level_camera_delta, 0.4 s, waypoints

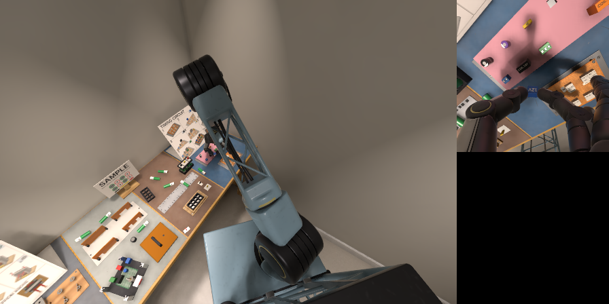R -94 841 707, 0 100 -7, 97 2 25, 15, tips 0 -21 176, 30 103 173, 0 17 178, -30 103 172. Base. Camera 924, 0 77 64, 100 0 0

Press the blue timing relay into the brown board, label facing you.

R496500554522444510486t500505498i500492504m500490496r500493503 B499500500
